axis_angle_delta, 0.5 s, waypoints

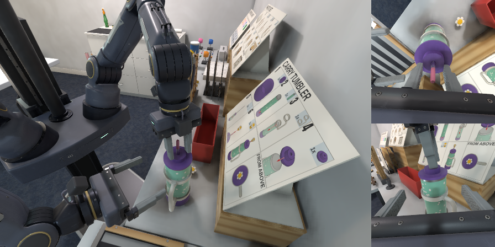R 531 -9 1005, 25 96 -14, 97 -26 0, 110. L 562 78 1045, 15 -7 -99, 41 91 0, 40. Base. Camera 744 -155 1388, -44 63 -64, 80 60 3

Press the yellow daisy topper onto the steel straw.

right position: 0.0 0.0 0.0
left position: -0.1 0.9 5.9; rotation: 0.06 0.44 -0.90 0.5; gripper: 5.6
base: 0.0 0.0 0.0
